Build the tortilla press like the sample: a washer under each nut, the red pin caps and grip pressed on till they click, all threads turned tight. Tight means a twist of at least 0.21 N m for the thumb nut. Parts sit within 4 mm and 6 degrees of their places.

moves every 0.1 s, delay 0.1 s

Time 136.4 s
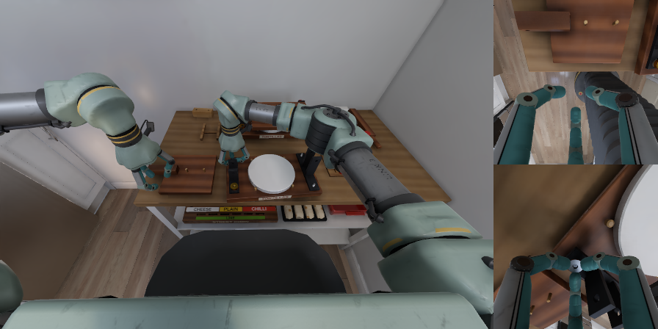C550 R483624360499600499530500404017t500483632i514508632m485508632e546560327 L431597320500600500586500551036t500526646i523487646m478487647e370531286

R501506499
R501507499i497498499
R501507499
hold
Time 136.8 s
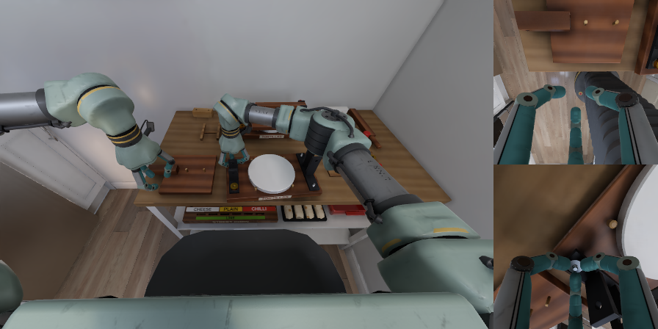C550 R483626360499600499530500404017t500483632i514508632m486508632e545561327 L431597320500600500586500551036t500526646i523487646m478487647e370531287

hold
R501499499
hold
hold
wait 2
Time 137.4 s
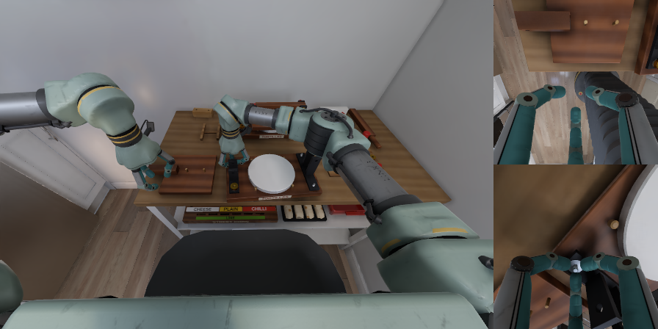C550 R483627360499600499530500404017t500483632i514508632m486508632e545562327 L431597320500600500586500551036t500526646i523487646m478487647e370532287

hold
R501498499t500501499i498499499m503499499
Rt500501500i499500500m501500500
Rt500499500i501501500m499501500
Rt500497500i503501500m497501500
Rt500495500i504502500m496502500
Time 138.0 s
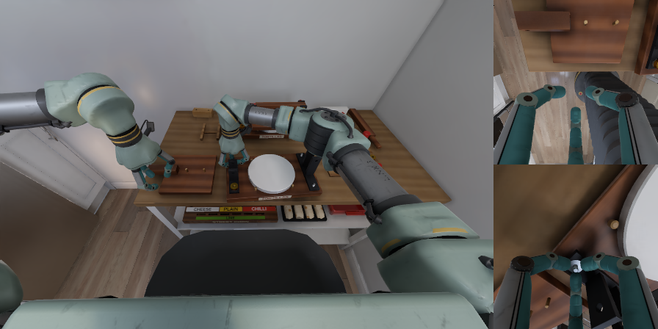C550 R483627360499600499530500404017t500483632i514508632m486509632e545562327 L431597320500600500586500551036t500526646i523487646m478487647e370531287

Ri504502500m496502500
Ri503502500
Rm498501500
hold
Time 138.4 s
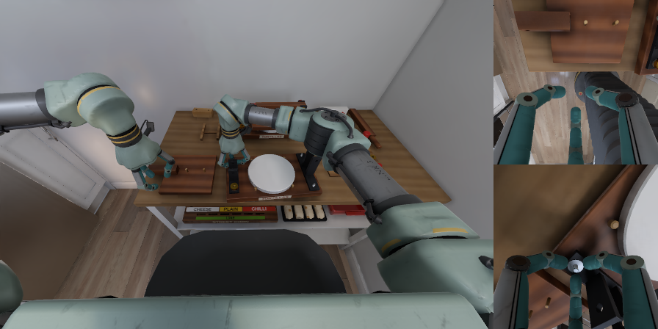C550 R483627360499600499530500404027t500478632i518511632m481511632e545562327 L431597320500600500586500551036t500526646i523487646m478487647e370531286

hold
R501483498 L501491499
R501465498 L501484499
R501440499 L501483499
R501424499
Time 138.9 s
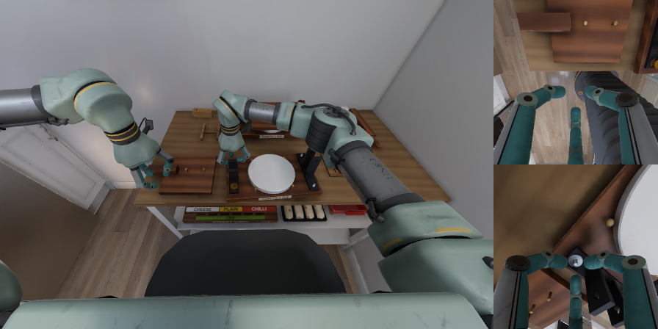C551 R483621360499600500530500404028t500478632i519511632m481511632e546559327 L431595320500600500586500551036t500526646i523487646m478487647e370531286

R501424498
R501435498
R501457498
hold
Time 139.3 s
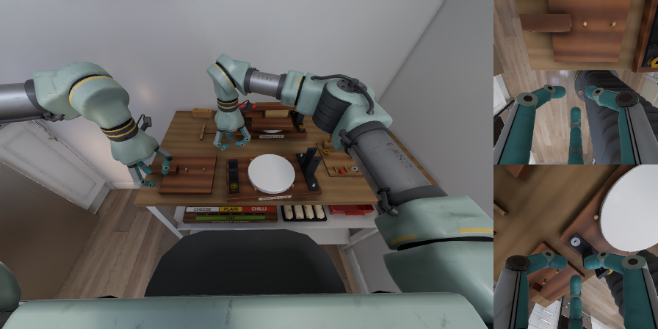C550 R483600360499600500530500404028t500478632i519511632m481511632e546545327 L431593320500600500586500551036t500526646i523487646m478487647e370529286

hold
hold
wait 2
B500500498
B501499492
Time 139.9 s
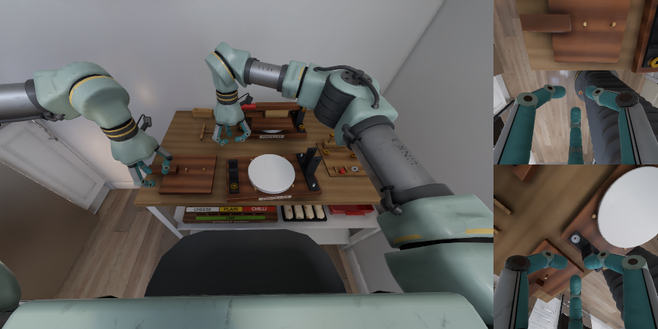C550 R483596360499600499530500404028t500478632i519511632m481511632e546541327 L431593320500600500586500551036t500526646i523487646m478487647e370529286

B503497482
B505496471
B507494462
B508493453
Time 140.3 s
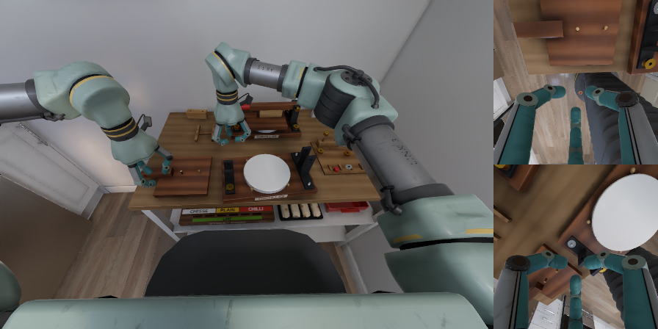C550 R483596360500600500530500404028t500478632i519511632m481511632e546541328 L432593321501600500586499551036t500526646i523487646m478487647e371529287

B510492446
B510491438
B511489431
B512488426
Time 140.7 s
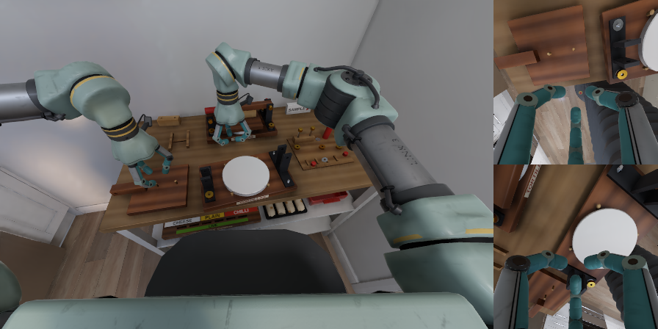C550 R483596360499600499529500404028t500478632i519511632m481511632e546541327 L432593320500600500586500551036t500526646i523487646m478487647e371529286

B513488422
B514488418
B514487415
B514487415
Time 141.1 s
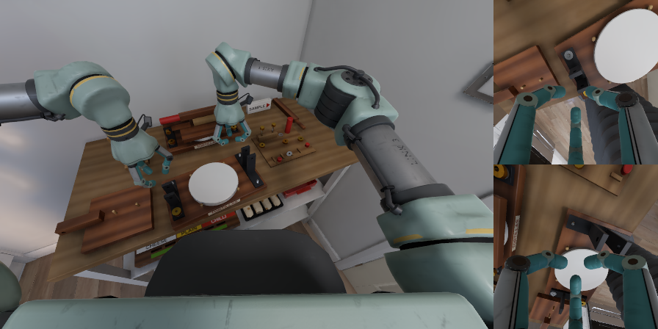C551 R483596360499600499529500404028t500478632i519511632m481511632e546541327 L432593320500600500586500551036t500526646i523487646m478487647e370529286

B514487416
B513487417
B513487420
B512488424
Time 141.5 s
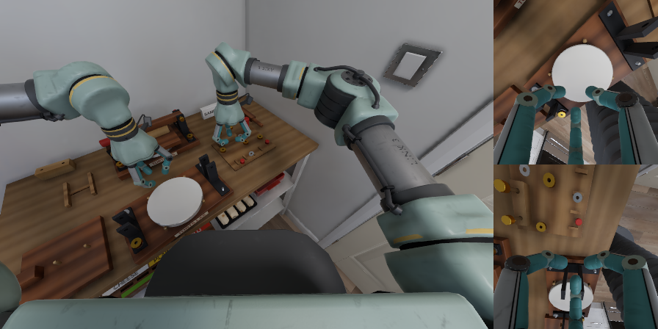C551 R483596360499600499529500404028t500478632i519511632m481511632e546541326 L431593320500600500586500551036t500526646i523487646m478487647e370529285

B512489428
B511490434
B510492441
B508493449
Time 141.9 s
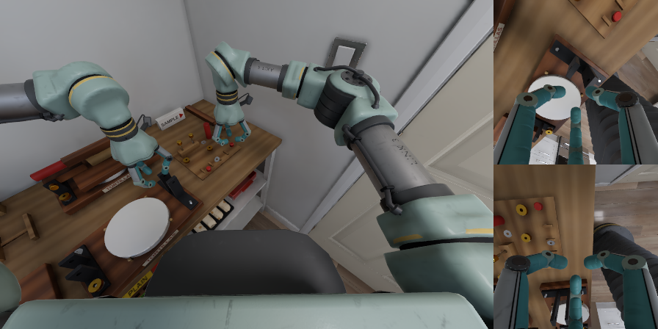C551 R482596360499600499529500404028t500478632i519511632m481511632e545541327 L431593320500600500586500551036t500526646i523487646m478487647e370529285

B507494458
B506495467
B504496476
B502498486
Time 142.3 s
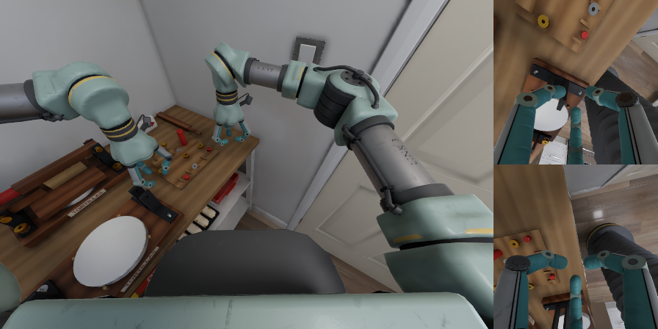C551 R482596360499600499530500404028t500478632i519511632m481511632e545541327 L431593320500600500586500551036t500526646i523487646m478487647e370529285

hold
hold
hold
hold
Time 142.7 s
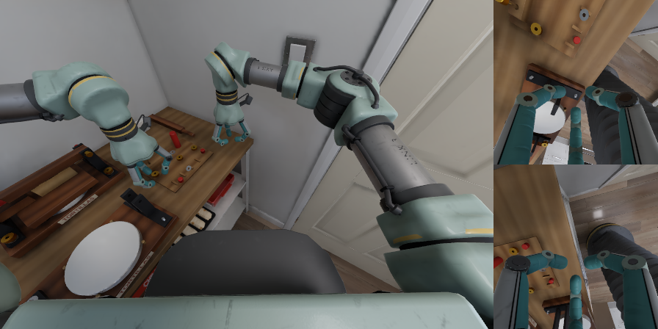C551 R482596360499600499530500404028t500478632i519511632m481511632e545541327 L431593320500600500586500551036t500526646i523487646m478487647e370529285

hold
hold
hold
hold
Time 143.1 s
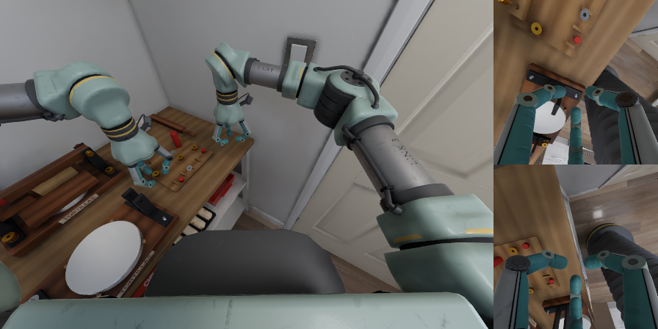C550 R483596360499600499530500404028t500478632i519511632m481511632e546541327 L431593320500600500586500551036t500526646i523487646m478487647e370529286

hold
L502506515500487500500
L504514533500473500500
L506522552500459500500
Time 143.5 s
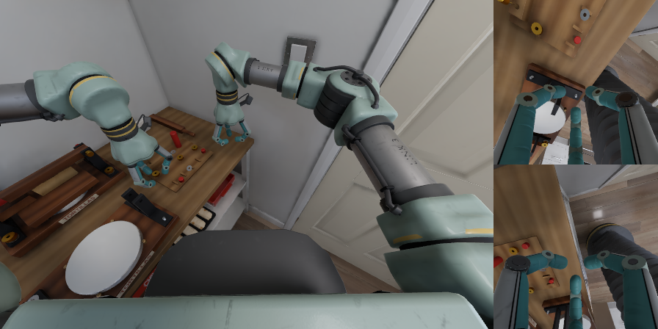C550 R483596360499600499529500404028t500478632i519511632m481511632e546541327 L431593321500600500585500552036t500526646i523487646m478487647e370530286

L507526562500451500500
L507528566500447500500
L507529567501446501500
L507529567501445501500
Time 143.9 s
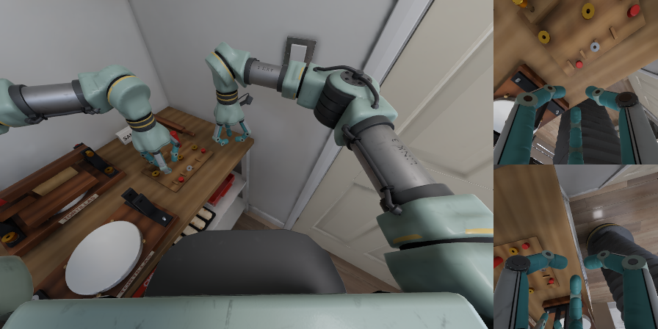C551 R483596360499600499529500404028t500478632i519511632m481511632e545541327 L433601338501600499552500585036t500526646i523487646m478487647e377535296

L507529567501445501500
L506529567501445500500
L505530567501445500500
L505530567501445500500
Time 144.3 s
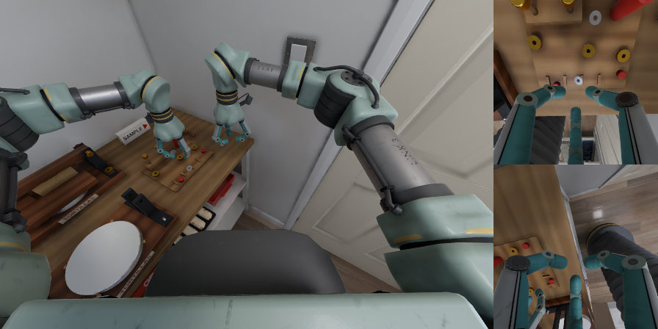C551 R483596360499600500530500404028t500478632i519511632m481511632e546541327 L435610360500600499496501600036t500526646i523487646m478487647e388542307

L505530564501447501500
L505529554501455501500
L504527540501465501500
L502519524501478500500
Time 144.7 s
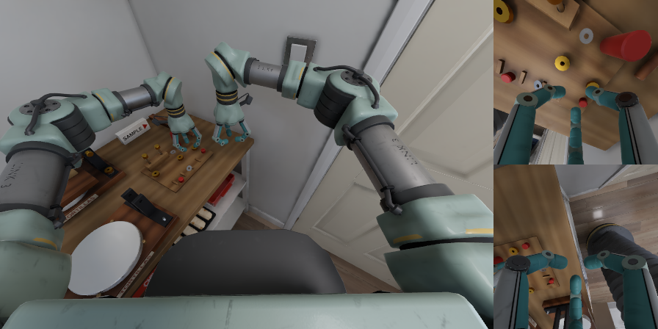C551 R482596360499600499530500404028t500478632i519511632m481511632e545541326 L436620380500600499443501582036t500526646i523487646m478487647e405551317

L501510511
hold
hold
hold
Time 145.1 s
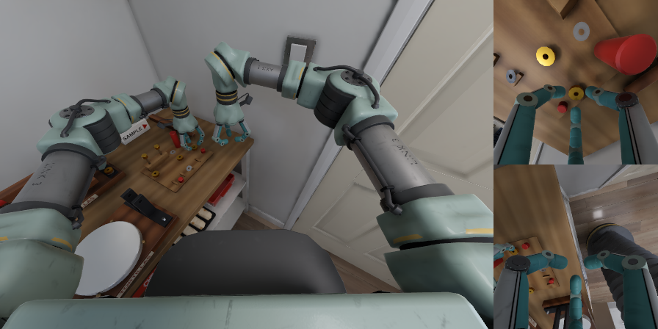C551 R482596360499600499529500404028t500478632i519511632m481511632e545540326 L436625386500600500428501570036t500526646i523487646m478487647e412555320

hold
R502499499 L503503498500500501500
L505508498
L504514498
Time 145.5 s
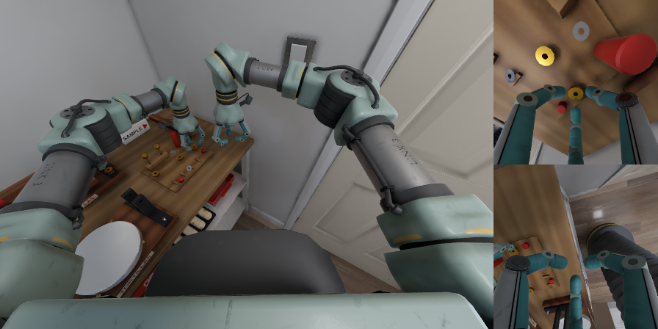C551 R482596360499600499530500404028t500478632i519511632m481511632e545540326 L436625387500600500428500570036t500526646i523487646m478487647e412555320

L503515498
L501512498
hold
hold
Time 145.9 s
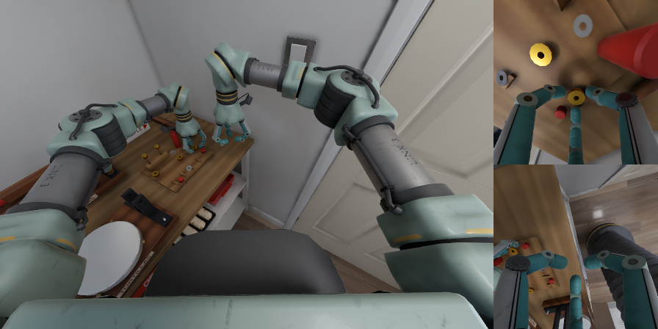C551 R482596360499600499530500404028t500478632i519511632m481511632e545541326 L437630386500600500428500570036t500526646i523487646m478487647e414558320

L501499498
Lt500497500i498502500m504502500
Lt500491500i492505500
Lt500496500m504502500
